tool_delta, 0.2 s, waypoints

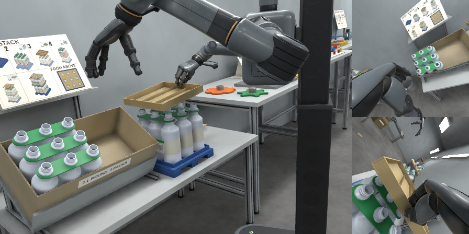R 0 297 1608, -51 86 3, -55 -30 -78, 0, tips 17 38 123, 24 53 124, 6 54 124, -14 43 56. L -162 106 835, 0 100 0, 94 0 -35, 96, tips 17 13 122, 29 -106 123, 6 -107 125, -18 -107 121. Base. Camera 669, -2 28 96, 100 9 0

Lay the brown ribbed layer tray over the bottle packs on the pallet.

R498500502500500500500t503522491i499488495m500488493r500500500 L500497501499500500500 B501500499
